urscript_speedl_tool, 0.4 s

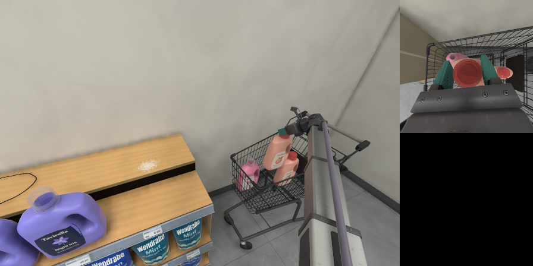R 496 555 819, -40 69 61, 83 0 55, 55. Base. Camera 1580, 0 57 82, 100 0 0

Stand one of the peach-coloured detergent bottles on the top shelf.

speedl(in_tool([0.071, 0.000, -0.069, 0.00, 0.00, 0.00]), a=5)
rq_move(132)
set_base([0.000, 0.000, 0.000])
